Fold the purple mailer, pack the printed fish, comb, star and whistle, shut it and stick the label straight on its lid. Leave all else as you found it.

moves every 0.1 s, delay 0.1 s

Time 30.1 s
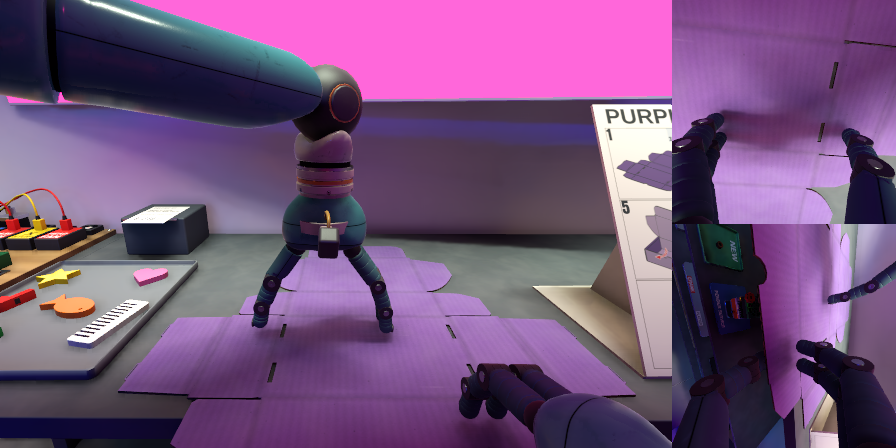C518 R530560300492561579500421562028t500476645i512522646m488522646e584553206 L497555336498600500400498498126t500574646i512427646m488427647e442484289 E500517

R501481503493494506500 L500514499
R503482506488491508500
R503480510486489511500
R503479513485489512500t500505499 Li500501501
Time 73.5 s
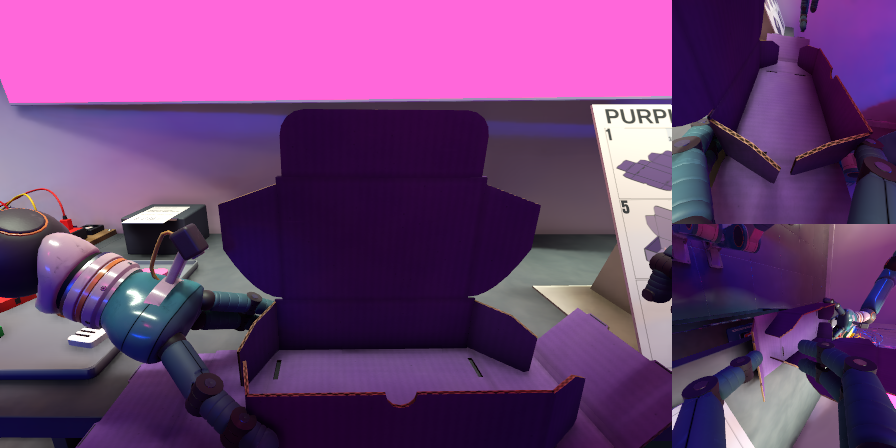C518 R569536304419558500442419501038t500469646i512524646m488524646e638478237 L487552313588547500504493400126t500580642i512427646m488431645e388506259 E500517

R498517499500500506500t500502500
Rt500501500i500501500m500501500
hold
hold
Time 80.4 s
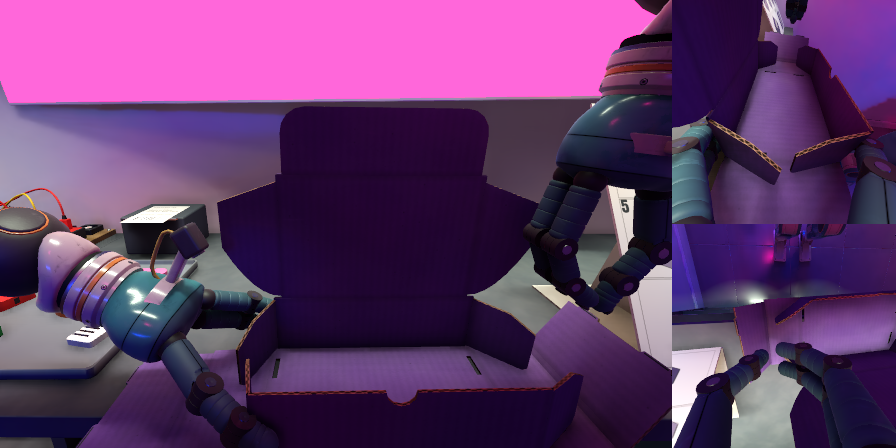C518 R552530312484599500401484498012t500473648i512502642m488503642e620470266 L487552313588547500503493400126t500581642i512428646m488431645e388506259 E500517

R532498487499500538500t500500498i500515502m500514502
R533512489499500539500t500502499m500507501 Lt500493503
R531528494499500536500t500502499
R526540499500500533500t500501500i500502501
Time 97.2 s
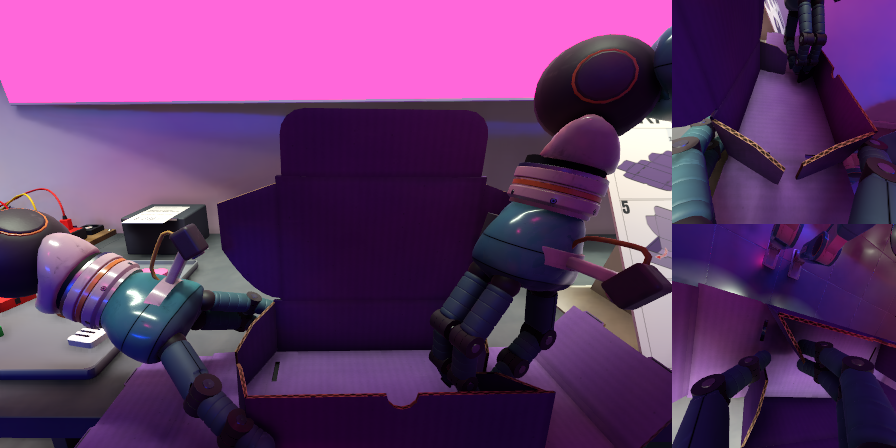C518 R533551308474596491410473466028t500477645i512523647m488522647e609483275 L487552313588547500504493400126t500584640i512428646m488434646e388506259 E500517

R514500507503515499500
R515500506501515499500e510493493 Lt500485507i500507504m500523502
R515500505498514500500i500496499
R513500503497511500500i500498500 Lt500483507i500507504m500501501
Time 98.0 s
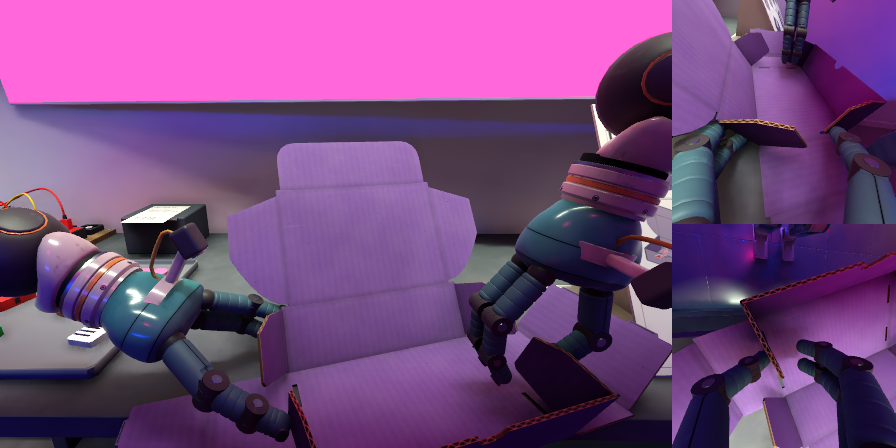C518 R543551312474597499404474496028t500477645i512522647m488522647e617480269 L487552313588547500504493400099t500561649i512438650m488451648e387506259 E500517

R497488499500500500500 Lt500500499i500500499m500490500
R497481500 Lt500502498i500499498m500490499
R501476500 Lt500504498m500500499
R516479501500500503500 Lt500504499i500497499m500495500
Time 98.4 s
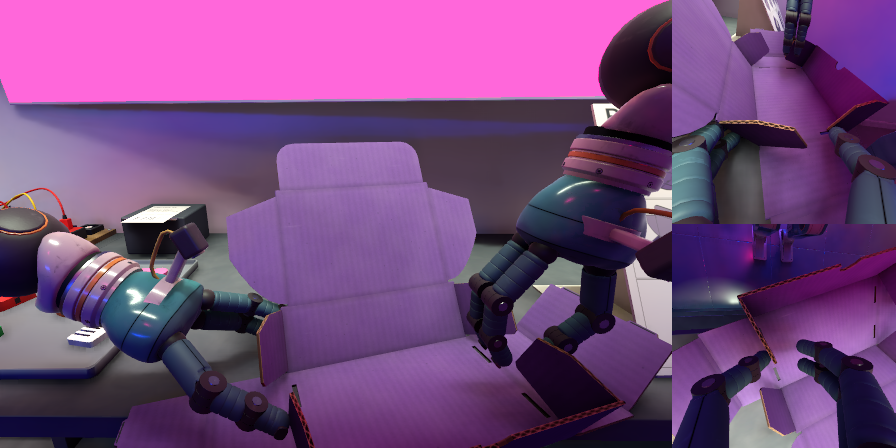C518 R542545312474597499404474496028t500477645i512522647m488522647e617478269 L487552313588547500504493400104t500561648i512438648m488442648e388506259 E500517

R532485501500500505500 Lt500503499i500498499m500495500
R544492502499500507500 Lm500494499
R548497502499500509500 Lt500503499i500498499m500496499
R545503502499500512500e521496469
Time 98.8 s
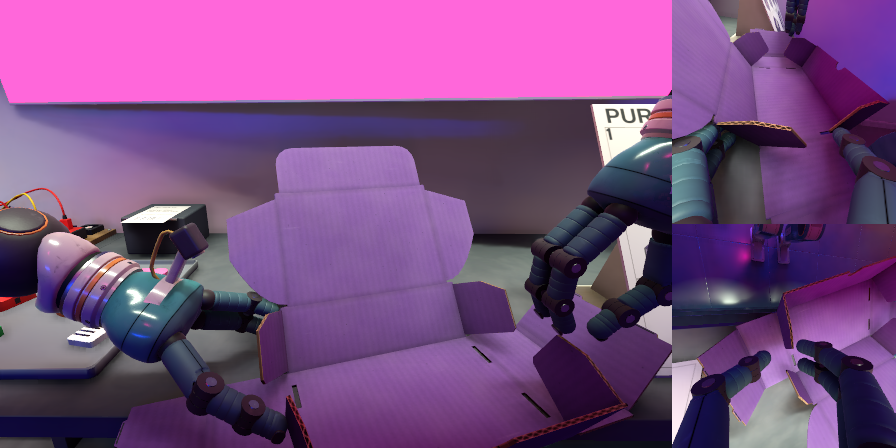C518 R557539313466594498406466496028t500477645i512522647m488522647e625473261 L487552313588547500504493400110t500564646i512436647m488437647e388506259 E500517

R527504501500500508500
R508502500500500503500
R499501500
hold
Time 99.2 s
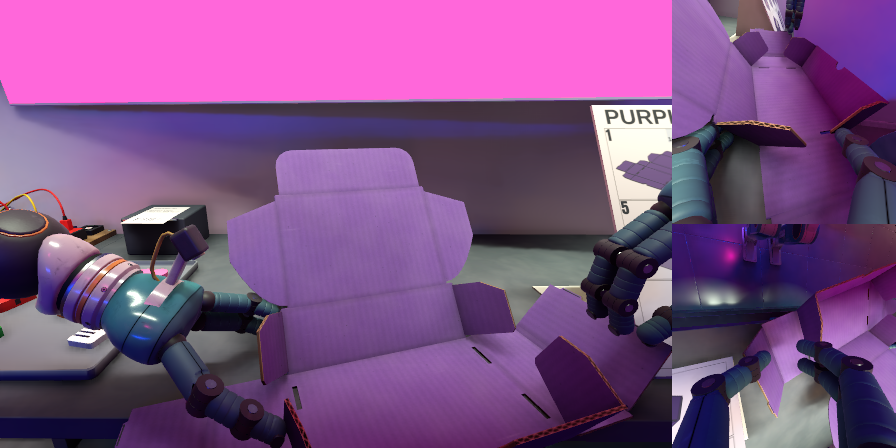C518 R566540313457590498410457497028t500477645i512522647m488522647e631473252 L487553313588547500504493400114t500566646i512435647m488435647e388506259 E500517

hold
R501509500500500505500
R501518500500500510500 L500500500
R502521500500500512500
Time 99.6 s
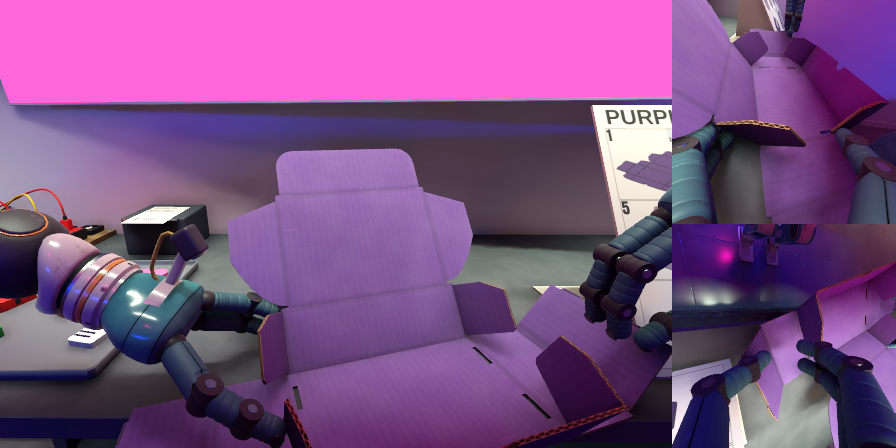C518 R566543313452588498412452497028t500477645i512522647m488522647e631474252 L487552313588547500504493400114t500566646i512435647m488435647e388506259 E500517

R500520500500500511500
R494520499500500507500
R490518499
R492511500
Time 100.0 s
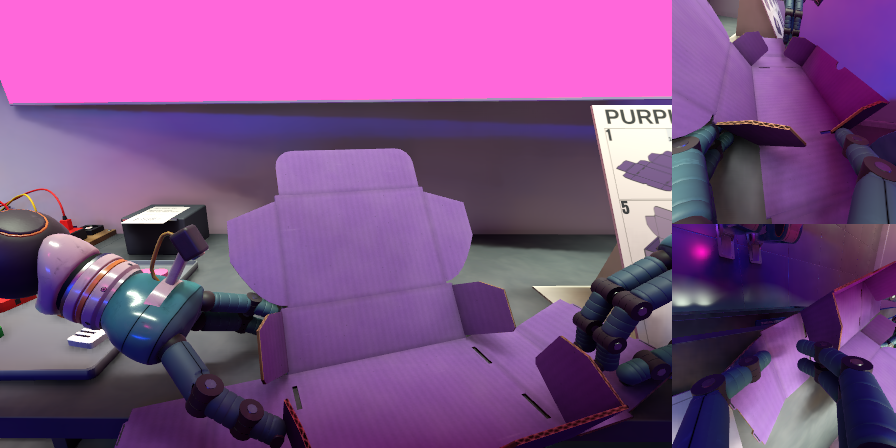C518 R565551313441581498419441497028t500477645i512522647m488522647e631481250 L487552313588547500504493400114t500566646i512435647m488435647e388506259 E500517

hold
Rt500498501
hold
R500500500 Lt500504500i500496500m500496500
R500497501t500497501 L498499499t500510499i500488498m500487498
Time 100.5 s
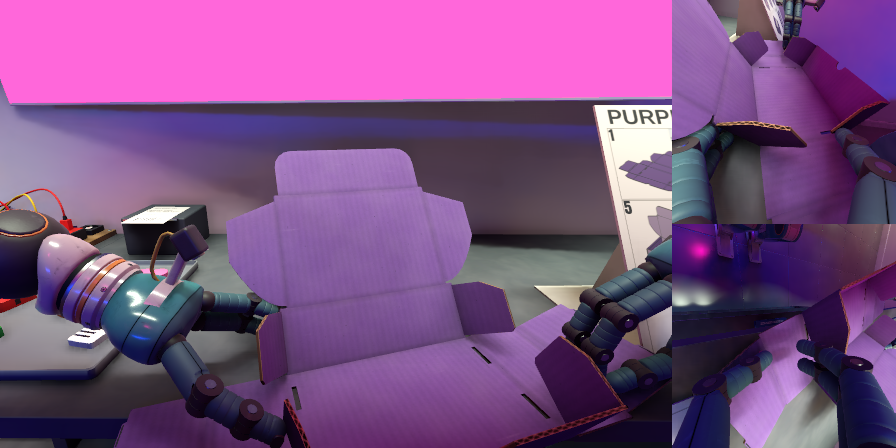C518 R563553313442581498419442497026t500479645i512522647m488522647e631483251 L487553313588547500504493400115t500567646i512434647m488435647e388506259 E500517

R500492502 L496498498t500517494i500480493m500480493
R500484503t500497501 L493499496501497502500t500524487i500476487m500476487
R500477504t500499500 L491501492501494504500t500526481i500474484m500474484
R499471505t500501500e500485502 L489502488501492505500
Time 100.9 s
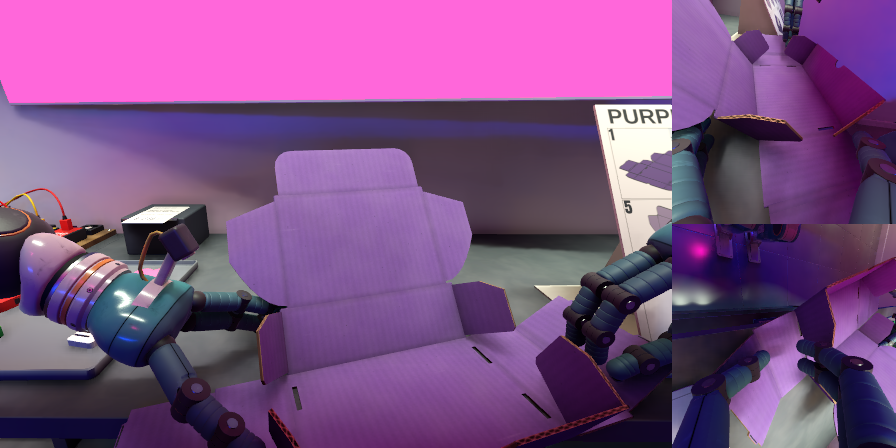C518 R563548314441581498419441497029t500476646i512522647m488522647e631482251 L485552311587549503507494400126t500588638i512412638m488412639e386505257 E500517

R497468506t500501499e499484504 L489502486502491506500i500490493
R495468507 L492504485503489508500
R493472507 L496505486503488508500
R492479505 L498503490502490506500
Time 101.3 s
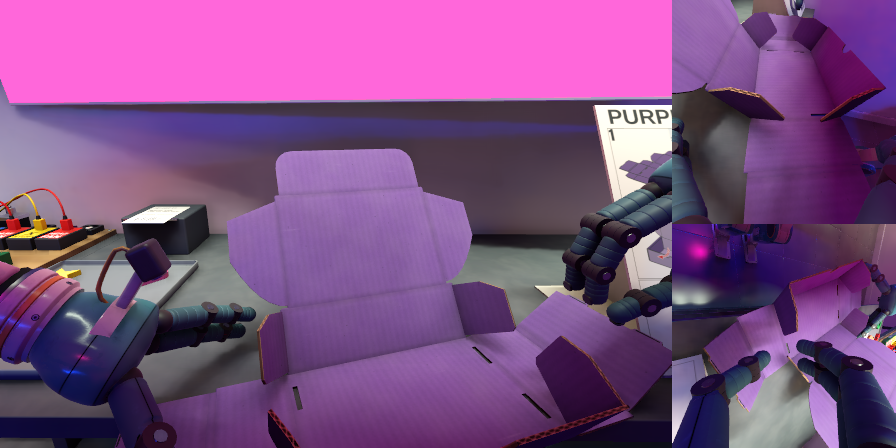C518 R562534316441581498419441497028t500477645i512522647m488522647e631476253 L481554305580557518522499403126t500602626i512398629m488398629e379496254 E500517

R492487502 L499503492501494504500
R492490502 L500502493501495504500
R494492501 L500501495e499499499
L500500499500498501500e500500500
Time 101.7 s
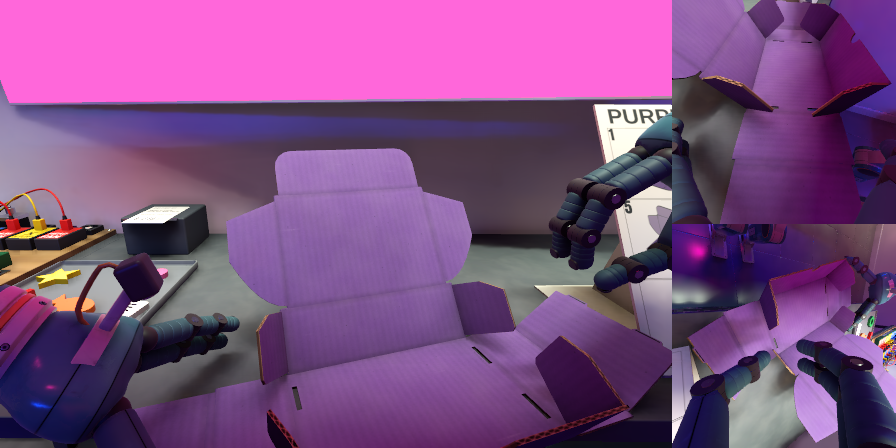C518 R558528318441581498419441497028t500476645i512522647m488522647e629474254 L481555302575561527531503405126t500602625i512398629m488397629e378486256 E500517

Le500499500
hold
Rt500499500i500502500m500501500
R491502499502499496500t500491500i500510500m500509500
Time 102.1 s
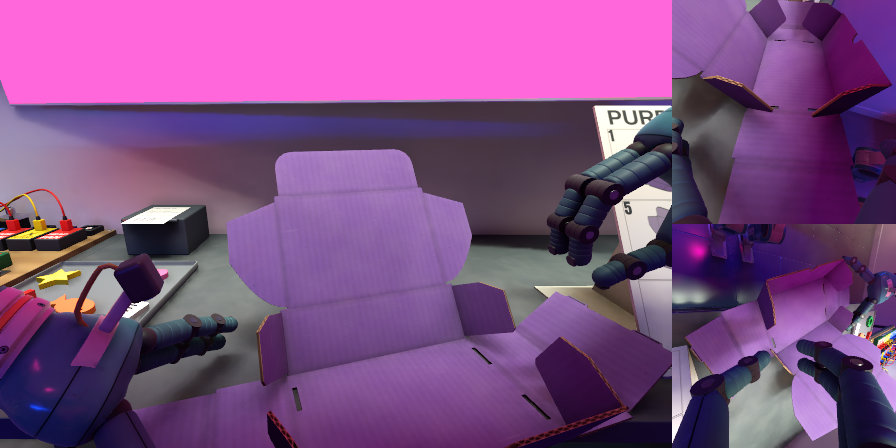C518 R558528318441581498419441497029t500476645i512522647m488522647e629473255 L481555302574561527532503405126t500602625i512398629m488397629e378486256 E500517

R477502498505496489500t500483500i500518500m500518500
R463503497507494482500t500476500i500524500m500524500
R453505496510493478500t500477500i500523500m500523500
R448507495512492476500t500485500e459491544
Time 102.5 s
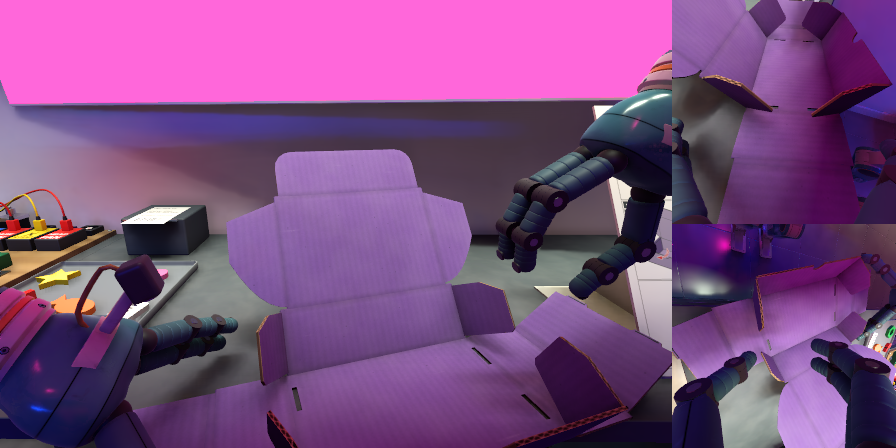C518 R547530317458591502410459487068t500457646i512541647m488542647e625472261 L481555302574561527532503405126t500602625i512398629m488397629e378486256 E500517

R446509495512491474500i500508499
R455518496510493478500
R467532497508495485500
R483542499504498492500
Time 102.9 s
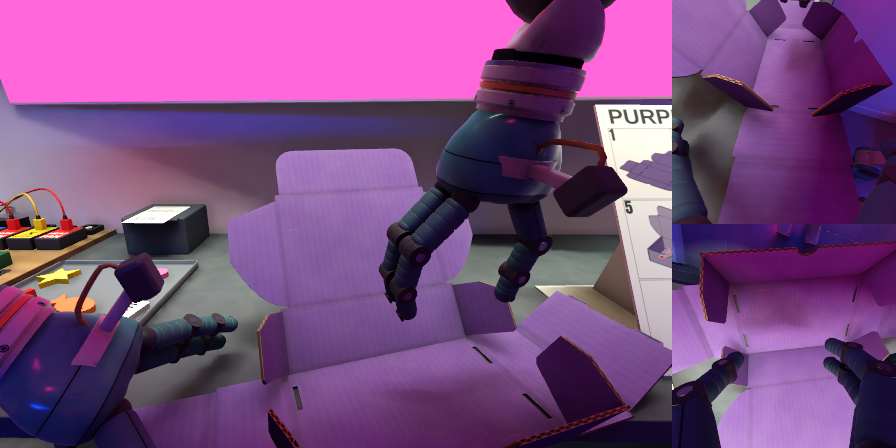C518 R527536315490599514404494472089t500446646i512553647m488552647e604470279 L481555302574561527532503405126t500602625i512398629m488397629e378486256 E500517

R494542499502499497500
R500535499 L500500500
R501527500
R500520500
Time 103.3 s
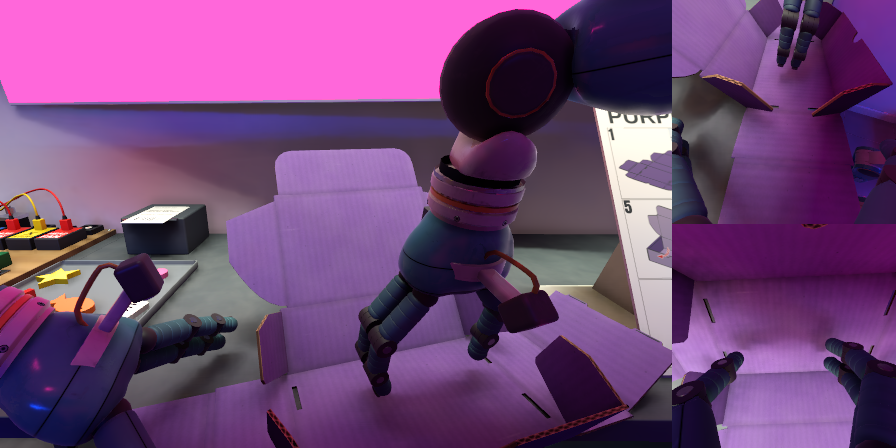C518 R524553315495598517404500471090t500446646i512553646m488553647e596479283 L481555302574561527532503405126t500602625i512398629m488397629e378486256 E500517

R499516500
R501511500e498503500
R502511500
Ri500502502
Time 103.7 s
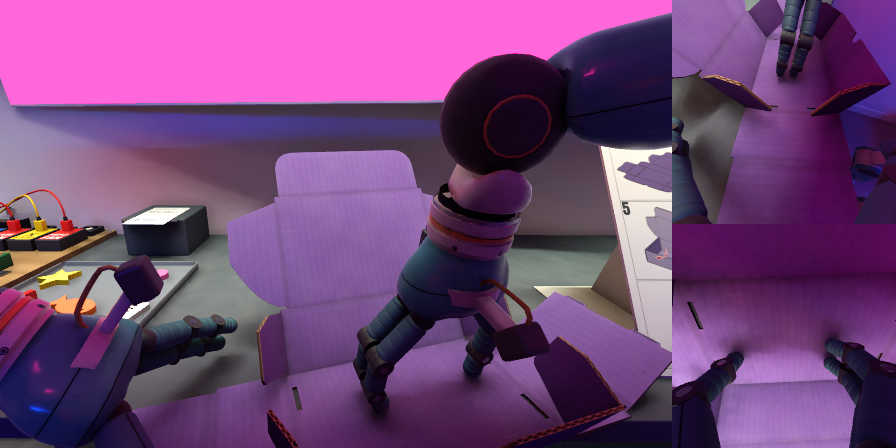C517 R523557315493598517405499470089t500446645i512552645m488553647e596482283 L481555302574561527532503405126t500602625i512398629m488397629e378486257 E500517

hold
hold
Ri500503502 L502500502
L506503503
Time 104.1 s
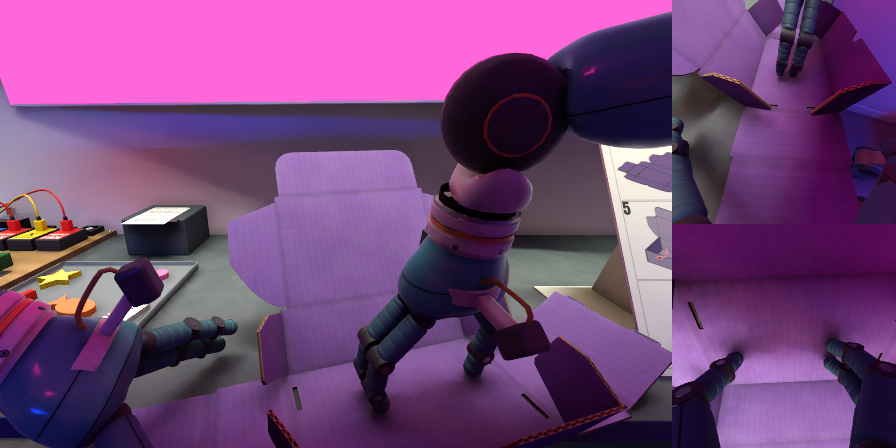C517 R524556315493598517405498470089t500446645i512552646m488553647e596482283 L481555302574561527532503405126t500602625i512398629m488397629e378486257 E500517

Ri500503502 L510506505
L512507506500499500500
Ri500504502 L516505506
L521502507
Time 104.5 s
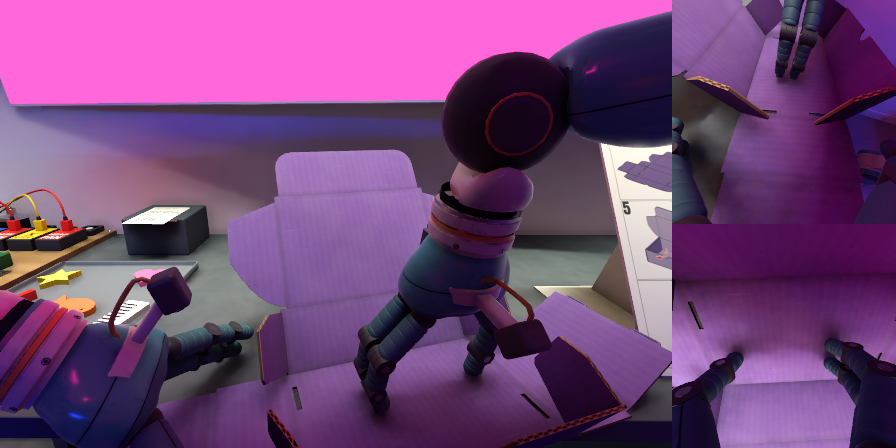C517 R524556315493598516405498470089t500446645i512552646m488553647e596482283 L485558304574561528533503406126t500602625i512398629m488397629e380491258 E500517

L525499509
L525499509
Ri500505502 L518499507
hold
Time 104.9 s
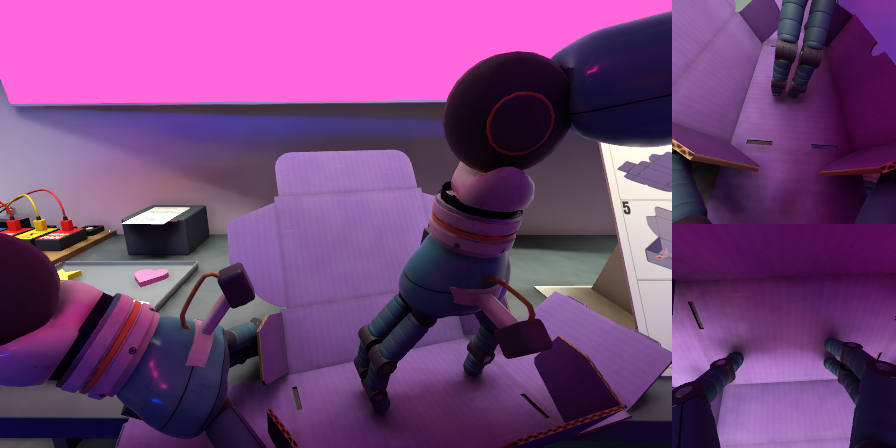C517 R524556315492598516405498470089t500446645i512552647m488553647e596482283 L495558307574562528533502406126t500602625i512397628m488397629e387499262 E500517

Ri500505501 L503499502
hold
Ri500506501 Lt500499501i500503502m500501500
Ri500506501 L502497501500500498500t500490509i500512508m500511506
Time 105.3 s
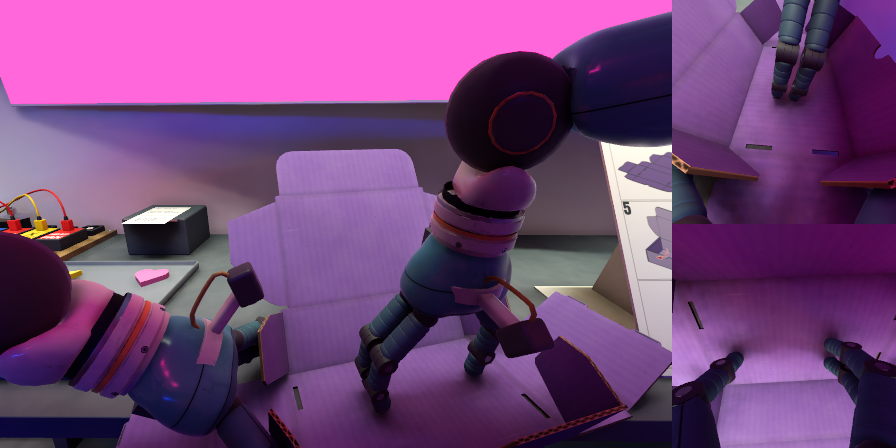C517 R524556315492598516405497470089t500446645i512552647m488553647e597482283 L496558307574561528534502406126t500602625i512396627m488398629e388500263 E500517

Ri500507501 L502495500500500496500t500488511i500514509m500513508
Ri500507500 L503493499499501494500t500488510i500498499m500512507
L503492499498500493500t500499500m500511507
L503492500498499492500t500503497m500513508
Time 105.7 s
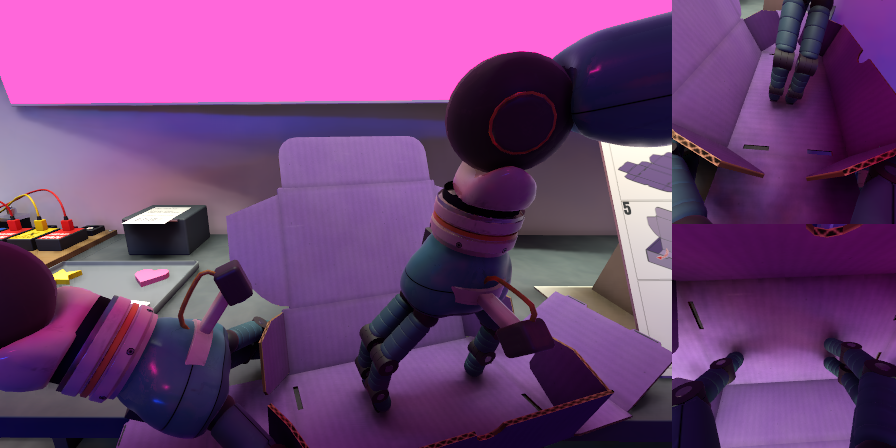C517 R524556315492598516405497470089t500446645i512552647m488553647e597482283 L496556306578556527533500406126t500594633i512401631m488411637e387499262 E500517

Rt500499501i500507500 L502492500498499493500m500512508
Ri500507500 L500493499499500494500m500511506
L500494499499500495500t500493505i500504503m500501500
L501496499499500496500t500485509i500510507m500510503
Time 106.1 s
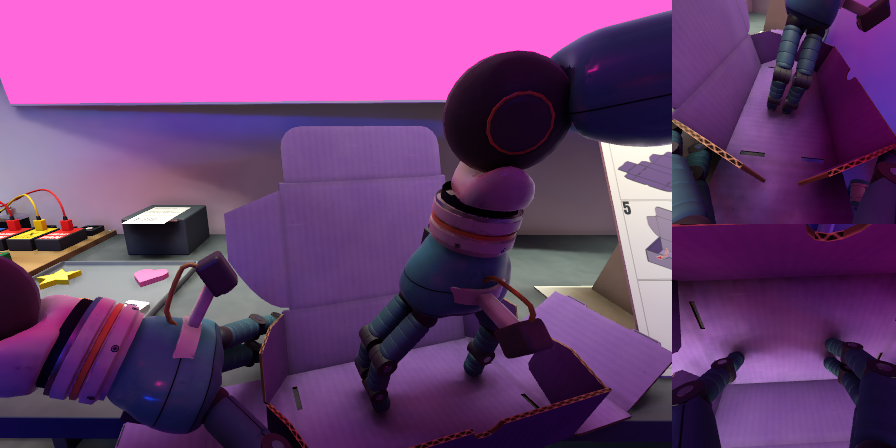C517 R524556315493598516405498470089t500447646i512552647m488553647e597482283 L496553305583549527533494406126t500598630i512398629m488419643e385496262 E500517

Rt500498500 Lt500476513i500516511m500519506
Li500515510m500523507
Ri500508500 Lt500484508i500514508m500525508
Lt500481508i500520507m500531508
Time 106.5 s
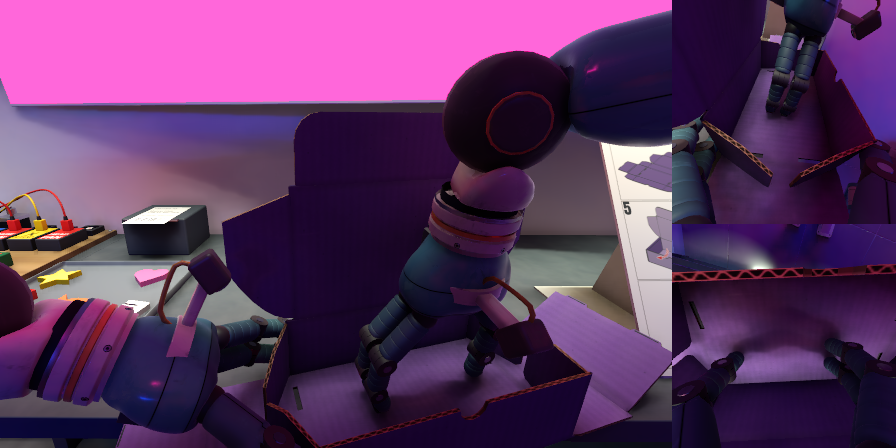C517 R524556315493598516405498470089t500446646i512552647m488553647e596482283 L496552305584547526533493406126t500578641i512413640m488426645e385494263 E500517

Lt500483507i500518506m500531507
L502500501500500500500i500513504m500532507
Ri500509500 Lt500478507i500512504m500539504
Lt500479507m500540504
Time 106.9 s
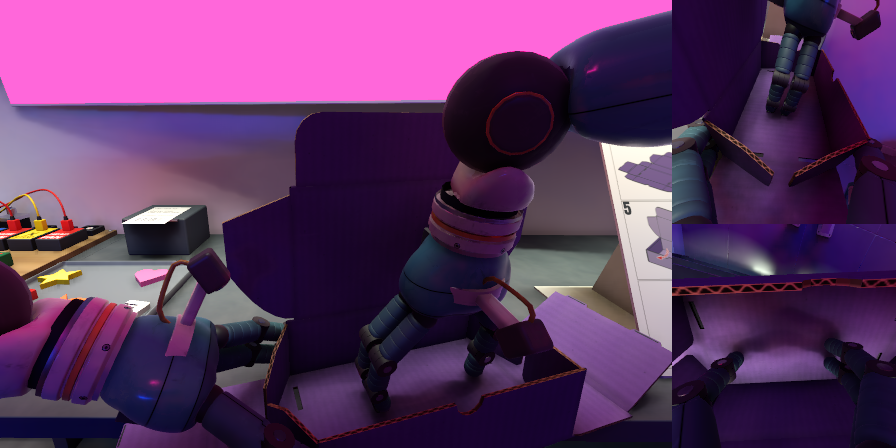C517 R524556315493598516405498470089t500446646i512552646m488553647e596482283 L496552305584547526533493406126t500576643i512428645m488427646e385494263 E500517

R501508500t500498499 Lt500479507
R501502500 Lt500479507i500511504
R501491499t500498499i500509500
R501478498t500501500 Lt500480507i500512504
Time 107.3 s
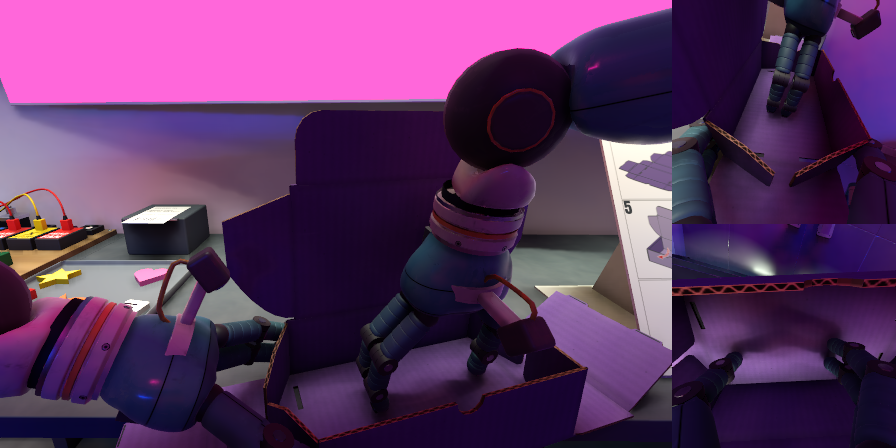C518 R524556315494599516405499470093t500445645i512557647m488553647e597481283 L497552305585546526533493406126t500578643i512429646m488428646e385494262 E500517

R500478498i500499500
R500490498i500494500
R500499499i500493500 L500504499
Lm500539504
